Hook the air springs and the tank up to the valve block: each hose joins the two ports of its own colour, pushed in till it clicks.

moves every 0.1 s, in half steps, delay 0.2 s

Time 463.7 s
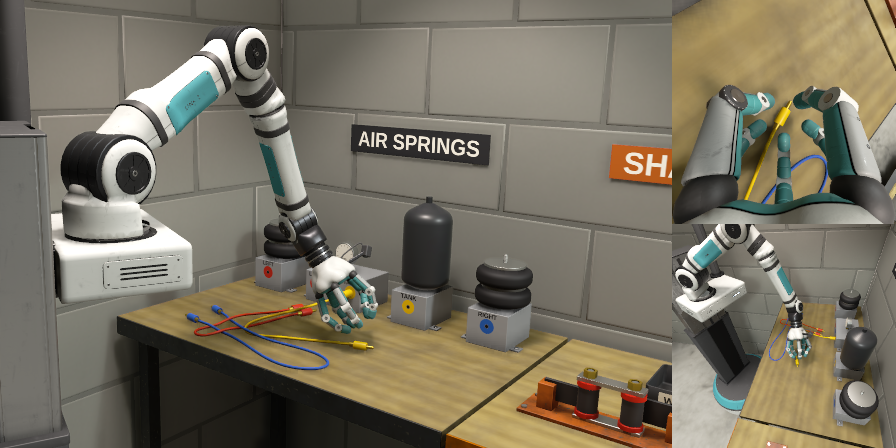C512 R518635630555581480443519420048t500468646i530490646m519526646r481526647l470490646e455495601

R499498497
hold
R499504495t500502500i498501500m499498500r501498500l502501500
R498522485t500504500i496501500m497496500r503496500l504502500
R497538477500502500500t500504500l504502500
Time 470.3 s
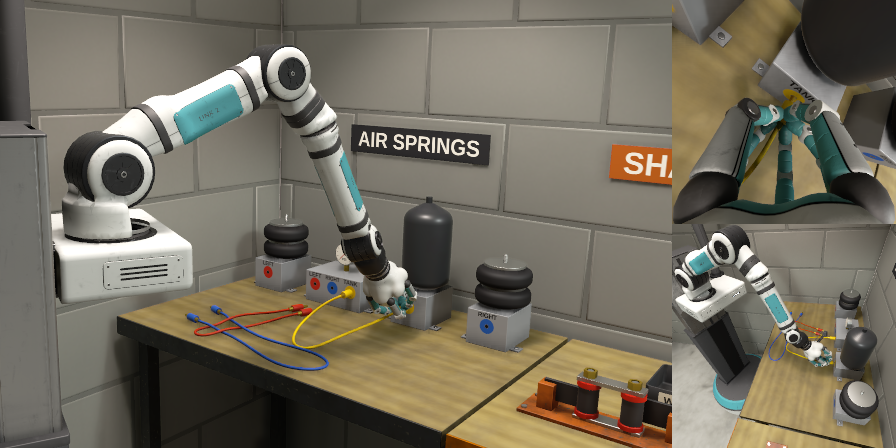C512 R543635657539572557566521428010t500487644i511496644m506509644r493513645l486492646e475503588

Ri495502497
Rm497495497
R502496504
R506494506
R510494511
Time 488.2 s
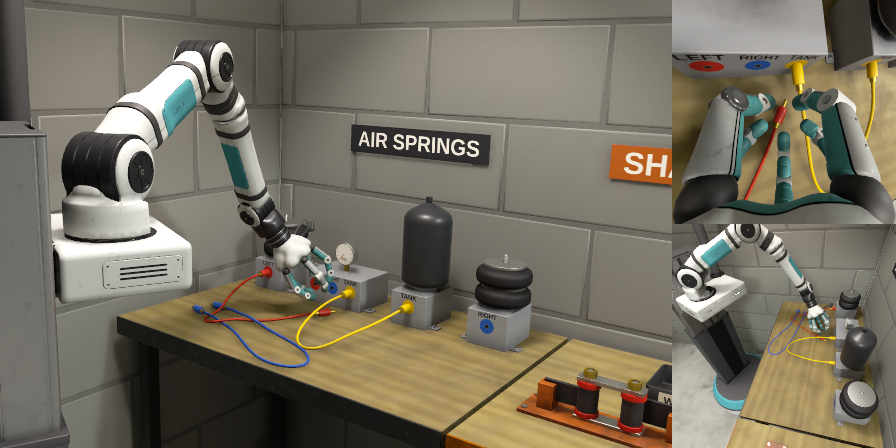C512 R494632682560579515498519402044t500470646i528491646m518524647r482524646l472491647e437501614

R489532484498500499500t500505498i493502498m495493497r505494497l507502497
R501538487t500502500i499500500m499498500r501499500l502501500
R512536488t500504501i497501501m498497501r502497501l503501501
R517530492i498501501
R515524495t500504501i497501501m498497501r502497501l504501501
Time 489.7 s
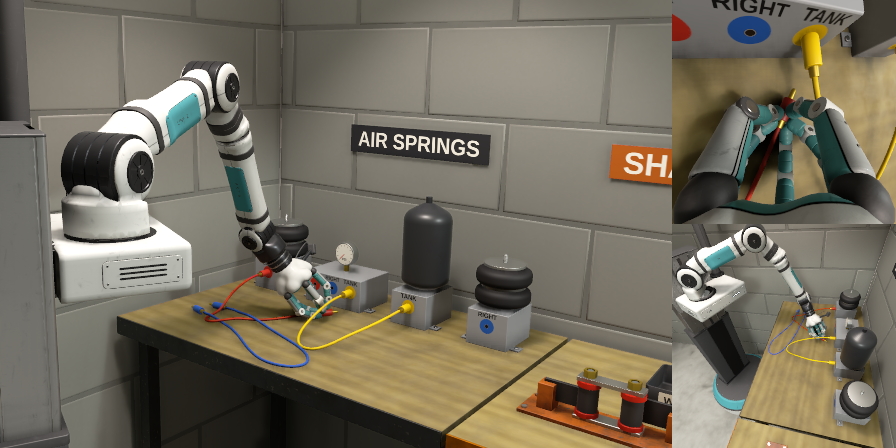C512 R496646679561578514498519402011t500486644i516495645m507509643r493513645l487493644e439511618

R499496495
R496484495i493502497r501494498l505505498
R490468497t500503499i493502497m497497498r502492497l506505497
R487452499t500502499i496501498m498498498r501493497l505505497
R486448501r502493497l505505497
R490466501t500502499m498498499
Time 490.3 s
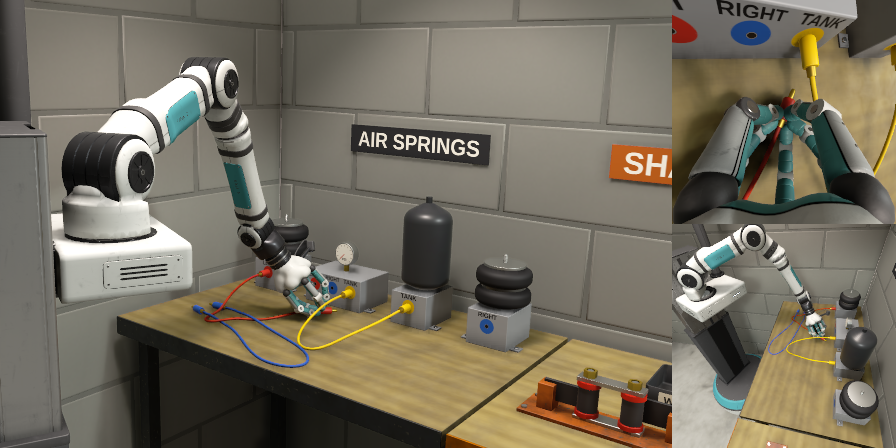C512 R495643679560578514498519402011t500486644i512496644m507509644r494514645l487493645e439508617

R497488498
hold
hold
R492490502501490498500
R484484507504478498500l506505497
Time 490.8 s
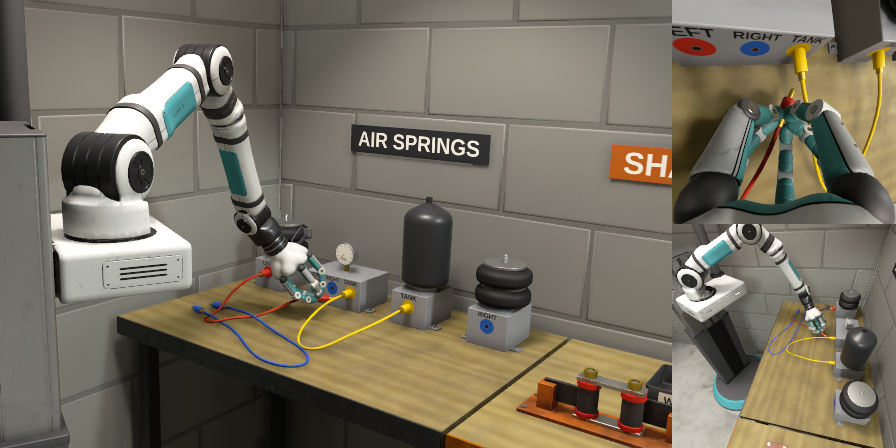C512 R493636679560579514498519402010t500487644i511496643m506509644r494514645l487493645e437503615

R477480512505468496500
R473482514505462496500
R473488514503460495500
R476496516502462497500i497502498m498497498r502492496l506505496
R480502521502464497500i497501499
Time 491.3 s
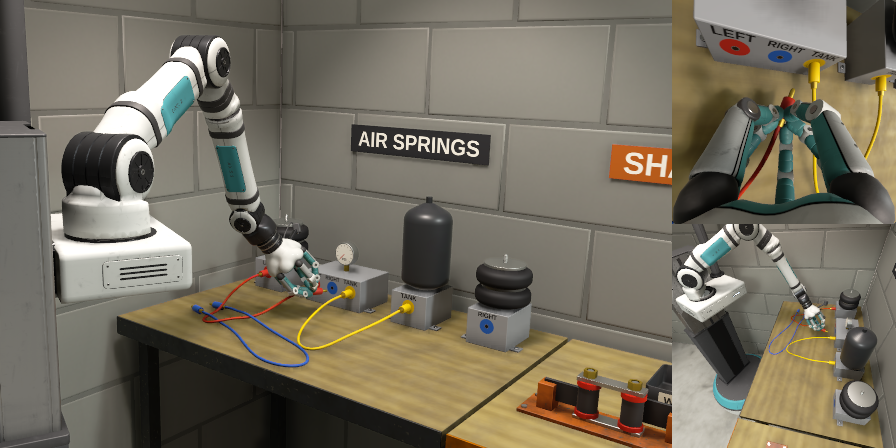C512 R488633683558576529520521404010t500487644i511496643m506509644r494514645l487493645e436498613

R484506523502464497500r502493497
R487508525501468498500m498498499l505505497
R491508523501472498500
R494506517501478498500
R494504513501484498500
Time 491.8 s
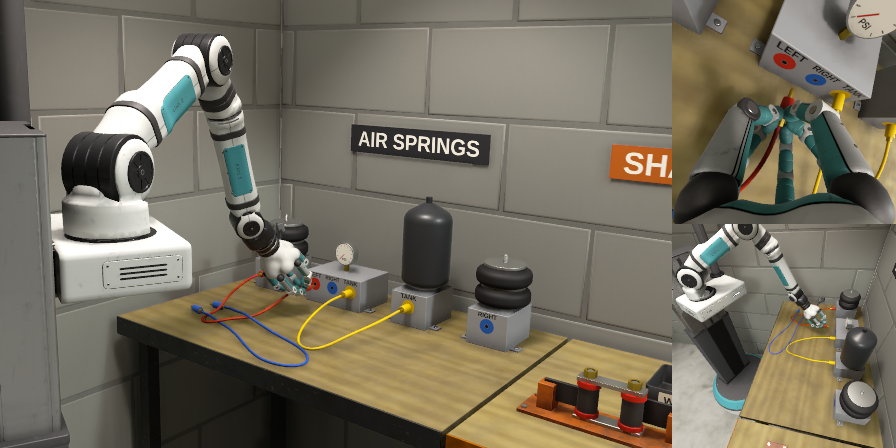C512 R483634690547574548551521417010t500487644i511496644m506508644r494514645l487493645e437498613

R502500513r502492496
R507498511502496501500
R508496507
R505496503
hold
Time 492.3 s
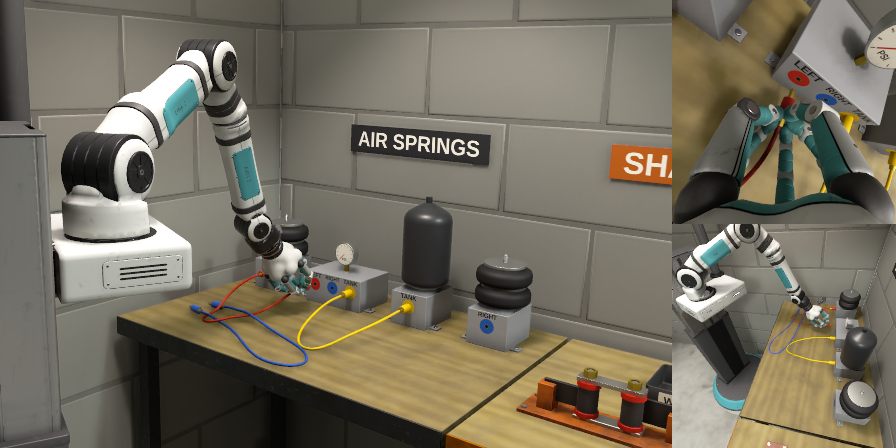C512 R483635695541573554562521424010t500487644i511496644m506508644r494513646l487493646e439501613

hold
hold
R499496506502510497500
R499496513504518498500
R500498512503512499500
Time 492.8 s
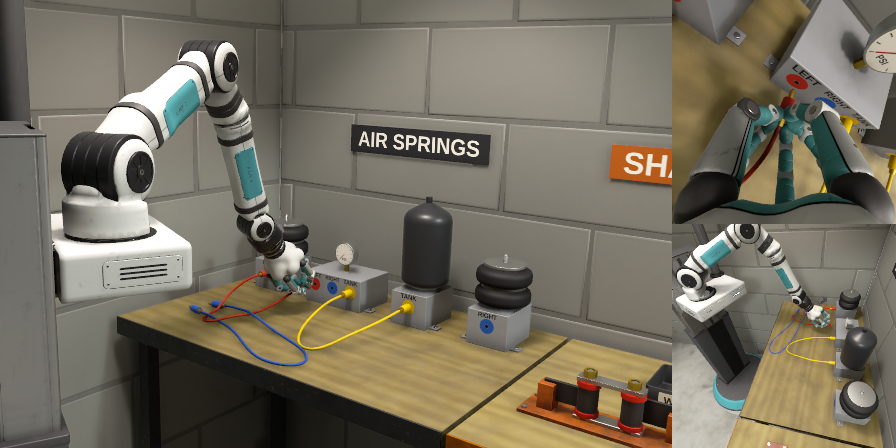C512 R483635696541573554562521424010t500487644i511496644m506508644r494513645l487493646e440501613

R504498505501504498500
R505498503
R503498502
R505496503
R506496506
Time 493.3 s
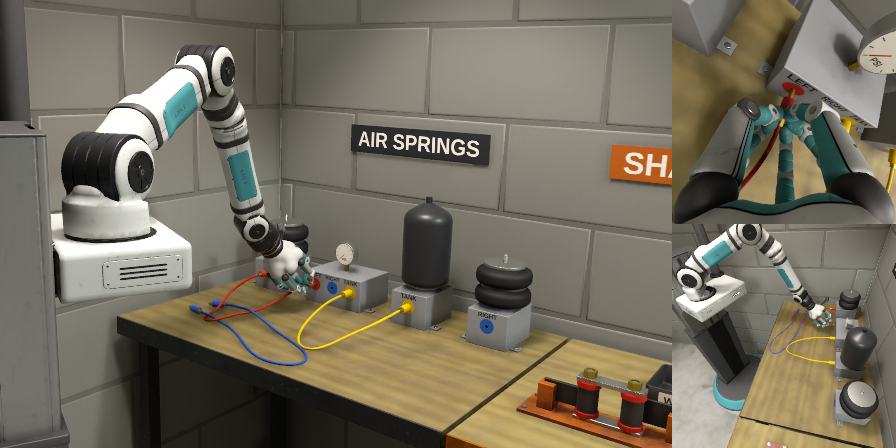C512 R484635699547572552556522420010t500487644i511496644m506508644r494513646l487493646e438503615

R506496506
R505496503t500503499i496502498m498497498l507506496
R505496503t500504498i495502497m497495497r504491495l508506495
Rt500504498i494503496m496494496r505489494l510506494
Rt500504498
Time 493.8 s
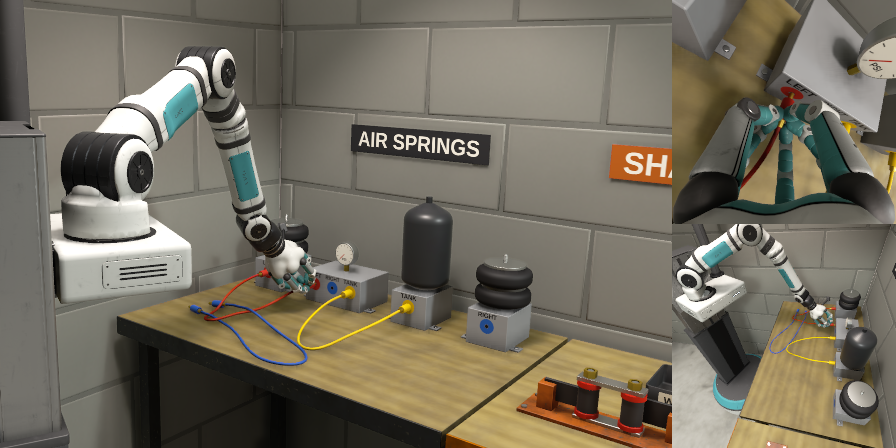C512 R485635700546572551556521420010t500487644i511496644m506509644r493513646l487493646e438504615

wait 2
R508496507
R511494509
R512494512
R514492516i495502497
R517492518
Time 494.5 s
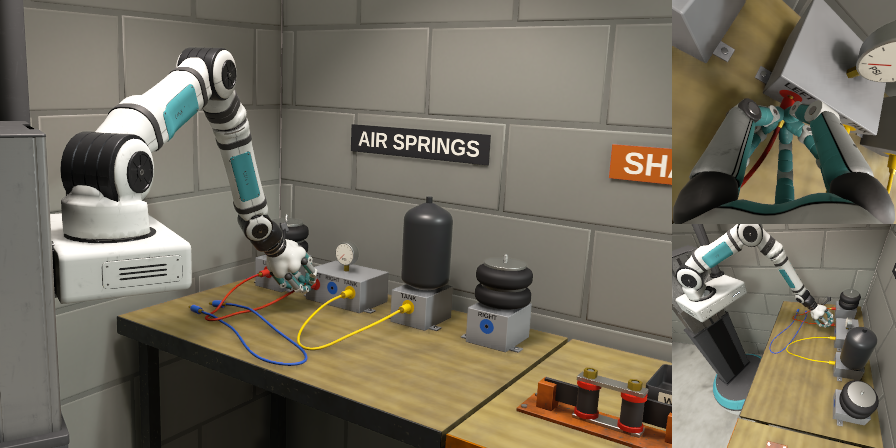C512 R486635701546572551556521420008t500488644i510496643m505508643r493513646l487493645e439505616

R519492519
R517492518
R512490512
Rt500499500i499500500m501499500r503493496l508504496
hold
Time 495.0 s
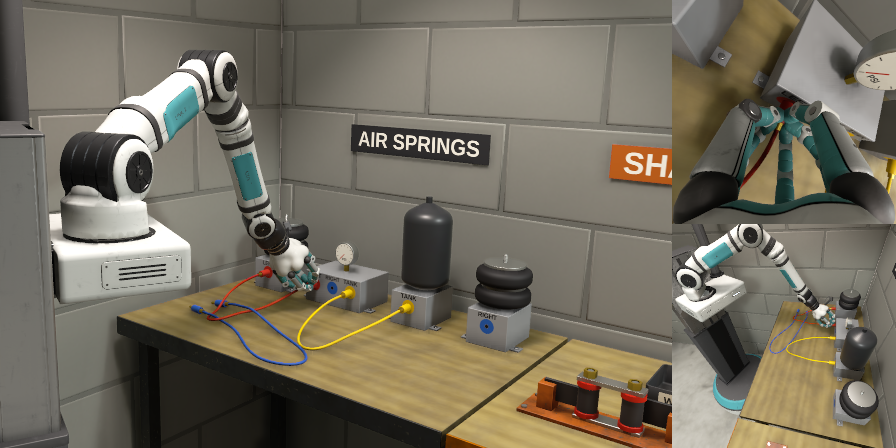C512 R487635703546573551556521420008t500489644i509497643m504508643r493514646l485494646e439506616

Rr503492496
Rt500501500
R507496504
R502500497
R498502492t500499501i501500501m502501501r502494498l506502498
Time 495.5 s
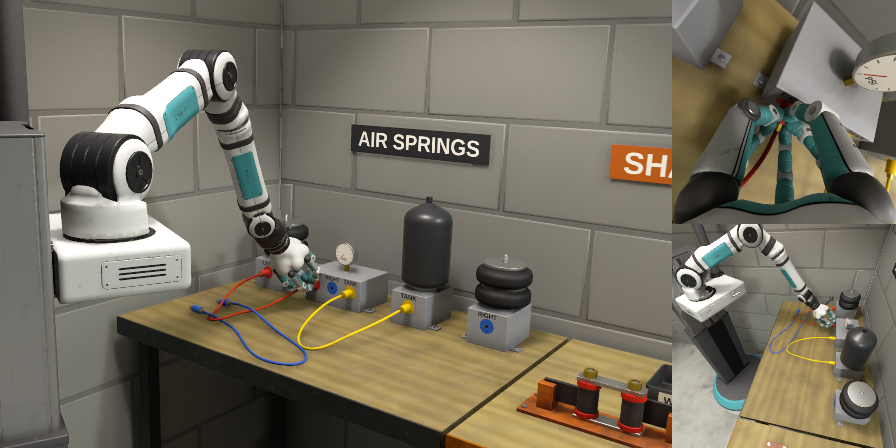C512 R487634703546573551556521420010t500487644i510496644m505508643r492515646l483495647e439505616

R493500489m502501501
R493498489
R495498490t500502499i497501498m498497499r502492497l507505496
Rt500505497i493503496m496495496r504490494l510507494
R497498493i493503495m495494496r504490494l510507493
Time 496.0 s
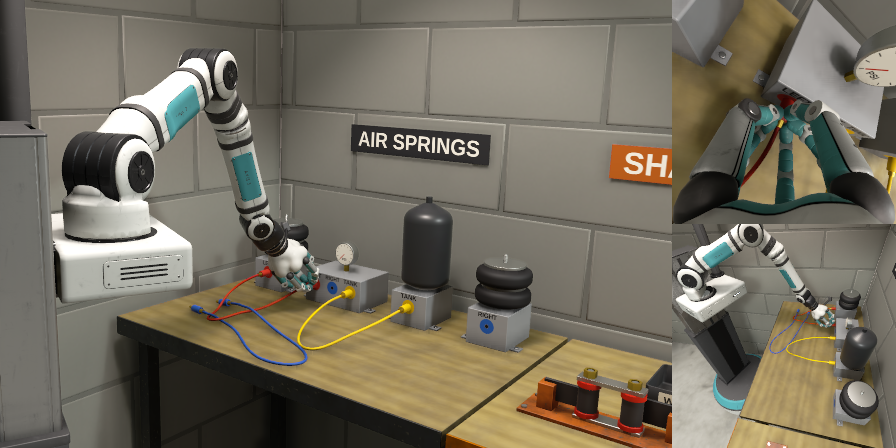C512 R487635702547572552556522420010t500486645i512496645m507509644r494513646l487492646e439505616

Rt500503499i496502498m497497498r502492496l507506496
Rt500505498i493503496m496495497r504490494l510507494
Rt500502499i496502498m497497498r502492496l507506496
Rt500501499i498501499m499499499r501494497l504505497
R499496497t500498501i502500501m502503501r498498499l500503499
R499494497t500493502i508498502m505508503r494503501l494501501
R499494495t500496502i505499502m504506503r495501501l496502501
R497494493t500494501i507498502m504507502r493503501l493502501
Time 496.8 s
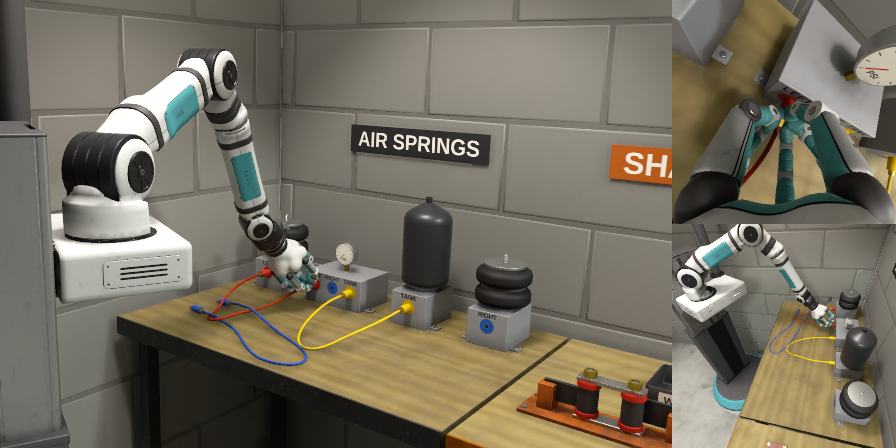C512 R486635702547572552556522420010t500487645i512496645m507509644r494514646l487493646e439505616

R495492492t500498500i502499501m502502501r495501501l496502500
R495488492t500495500i505499500m503504500r495504500l493501500
R494484491t500499500i501500500m501501500r500501500l499500500
R491476488t500496500i504499500m502503500r499503500l497498500
R486468484500498500500t500494500i506498500m504505500r498505500l496497500
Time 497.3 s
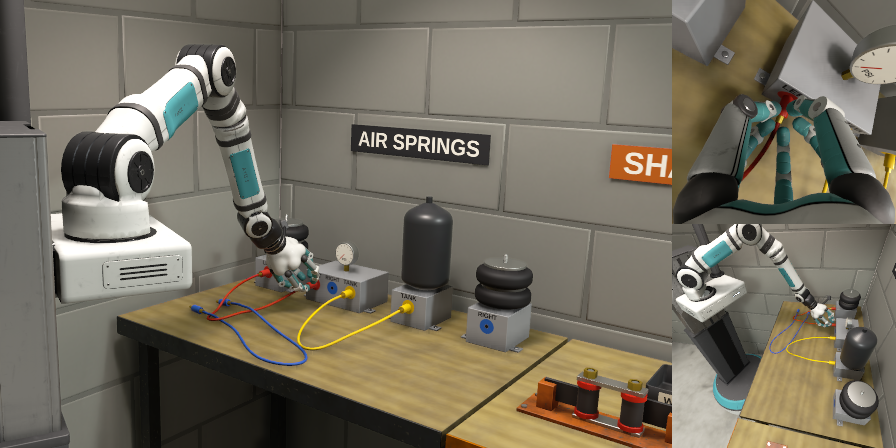C512 R486633701547572552556522420026t500480646i519494646m512516647r486517647l479495647e438503615

R476468490490484501500i506498500
R465476495479468504500r498503500
R464482497478462505500
R464488497481462505500m500501500
R464492497484460504500t500499500i501500500m500501500r499501500l499500500
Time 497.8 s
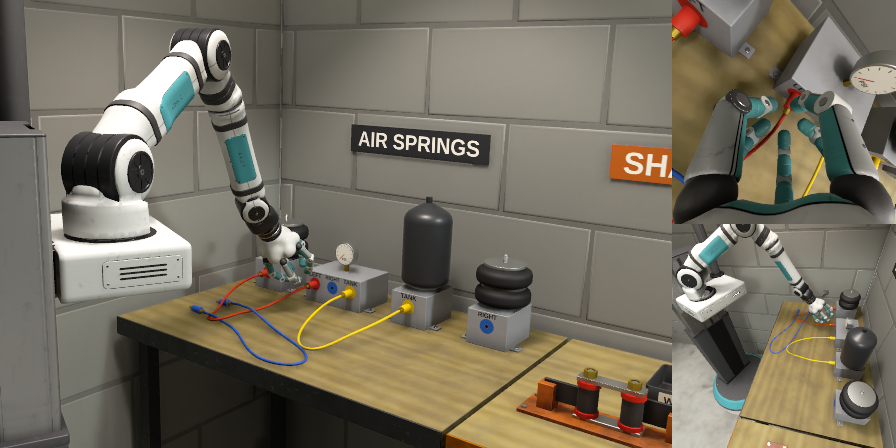C512 R479626699537577551568515428037t500473647i525492647m516521646r485522647l475492647e436495611

R464494497487460506500
R467498492490460505500
R470500489491462504500
R470500489492464505500l499500500
R466502486496462507500
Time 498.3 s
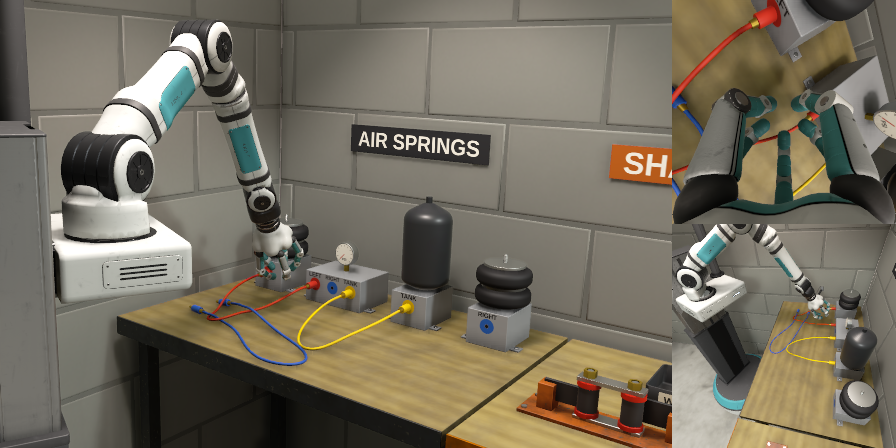C512 R469626699515586550589510456039t500472647i526492647m516522647r484522647l474492647e437492608

R463504484499458506500
R459506482499454506500
R459508480501454505500t500499500i501499500m501501500
R460510478503454507500
R459512475504454505500
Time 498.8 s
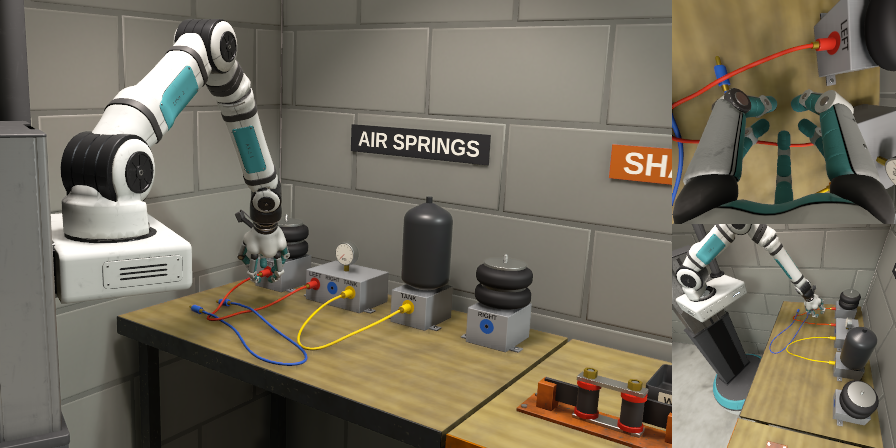C512 R458627695491587548599514493039t500472647i526492647m516522647r484523647l473492647e440492607

R459514475506454506500
R456514473508454507500r499501500l499500500
R459514475509460505500
R467512478509466505500
R475508483507474504500
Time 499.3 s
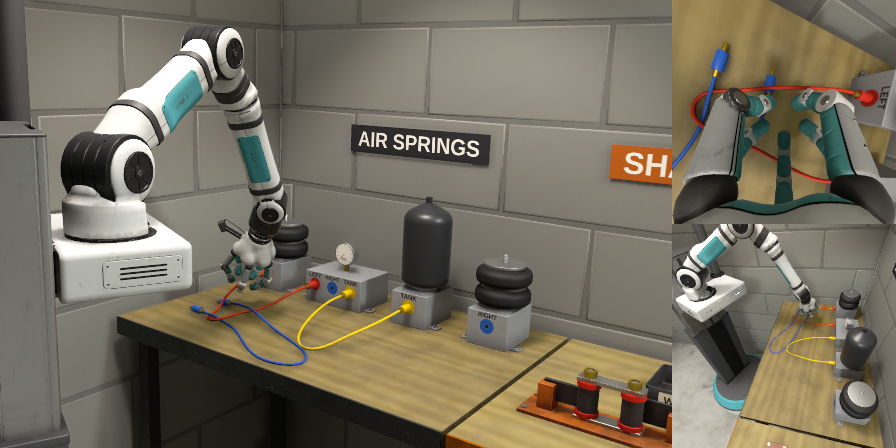C512 R446631689467584543592518536041t500471647i527491647m517523647r483523647l473491647e443495608

R484506488503482502500
R489502491502490501500
hold
hold
hold
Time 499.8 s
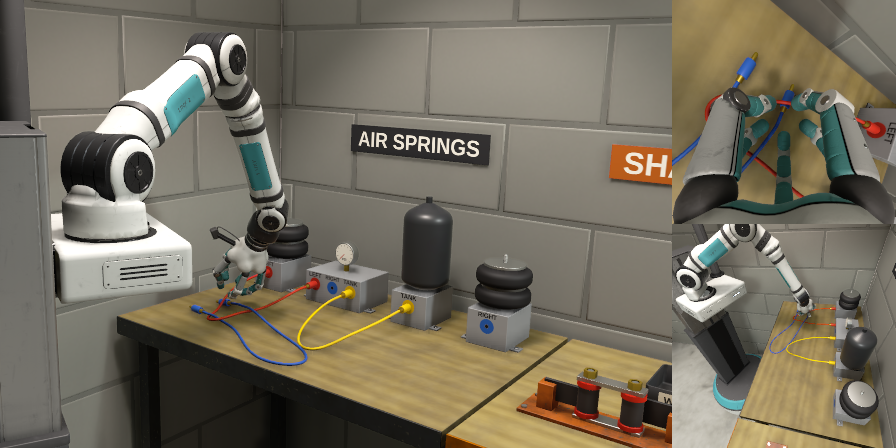C512 R441634686457581540583518553042t500471647i527491647m517523647r483524647l473491647e444497609

R503512507500498500500t500502500i498501500m499498500r502498500l502500500
R507524516t500503499i495502498m497496498r503496498l505501498
R504530512501498503500t500501500i499501500m499499500r501499500l502500500
R502528501t500503500i497501500m498497500r502497500l504501500
R501522494t500501500i499500500m500499500r501499500l501501500
R501514494t500505498i493502497m496495497r504494497l507502497
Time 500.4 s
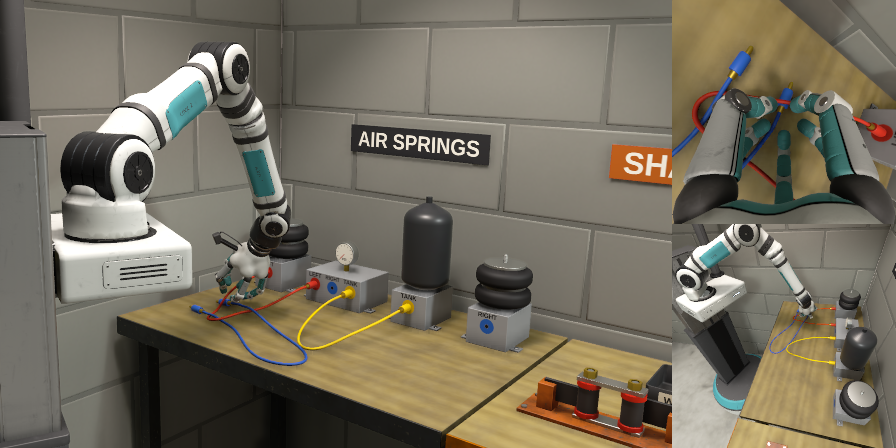C512 R442638688456581539582519554036t500474646i524492646m515521646r485521646l476492646e445503612

R502510497t500502500i498501500m499499500r501498500l502501500
R502506497t500503501i497501501m498498501r502497501l503501501
R500504496
R500500496t500504501i497501501m498497501r502497501l504501501
R500500496t500505500i495501500m497496500r503496500l505502500
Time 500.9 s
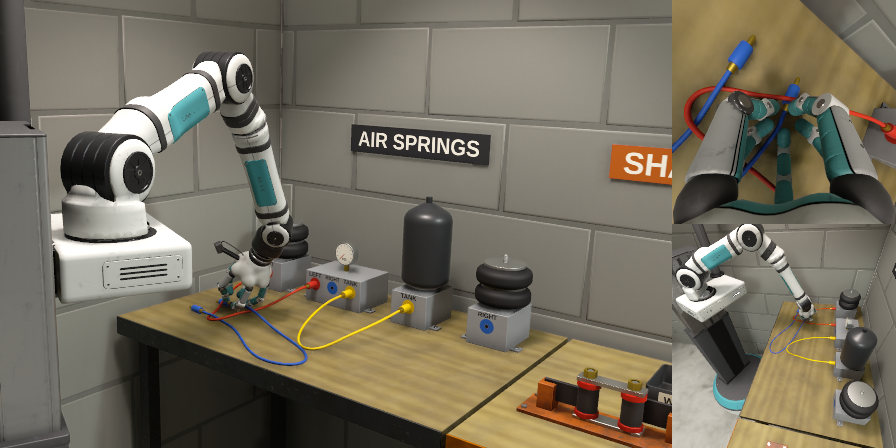C512 R442643688456581539582519554029t500477646i521493646m513518646r487518646l479493646e447506613

R500500496t500506500i495502500m497496500r503495500l505502500
R500498496t500505500i495502500m497496500r503496500l505502500
Rt500502499i497501499m498498499r502497498l503501498
R499498497t500505497i492502496m495494496r505493495l509503495
R499498497t500501500i499500500m500499500r501498499l502502499
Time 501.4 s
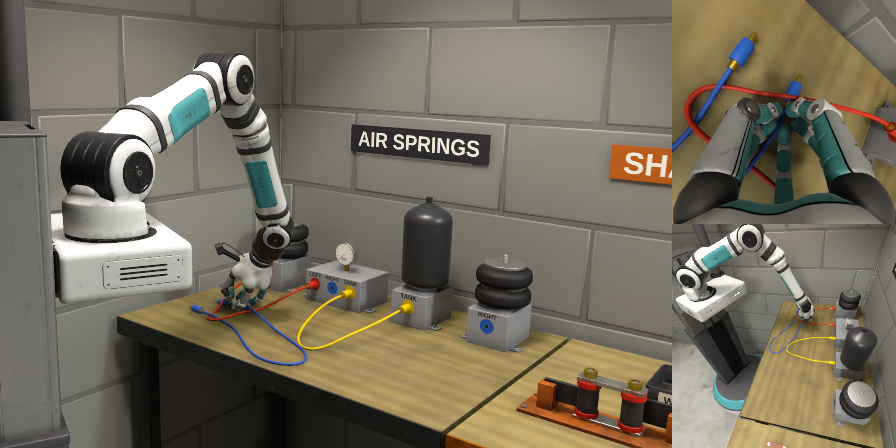C512 R443644687456581539582519554018t500484647i516495647m510514647r490514647l484494648e447507613

Rt500503499i496501498m498497498r502495498l505503498
R503494495t500505498i493502497m496494497r504492496l508505496
R509490489t500508496i490503494m494491494r506488493l512506493
R518484483
R531474472500502500500t500497501i504499502m502502502r497500501l497501501
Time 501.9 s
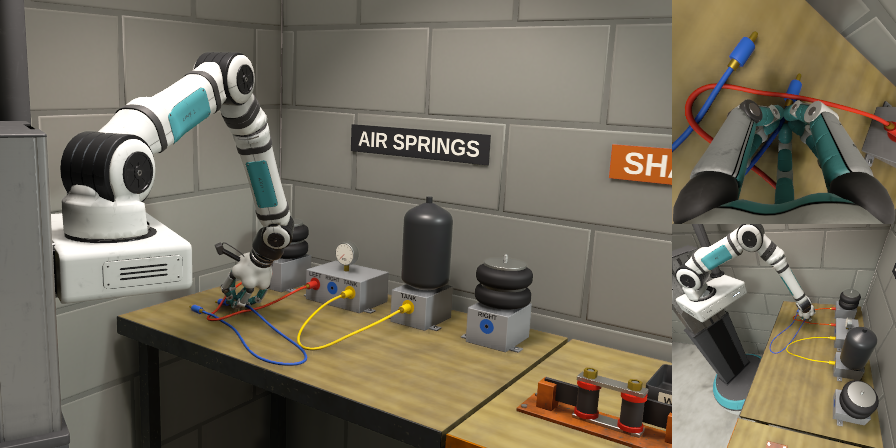C512 R443643687456581539582519554010t500488645i511496645m507510645r494512646l488494646e447506613

R544466461500504500500t500497502r496500502l496501502
R556464450500504500500r496500502l496501502
R565470439500504500500l498502501
R569486429500506500500l500503500
R565506425r500497499
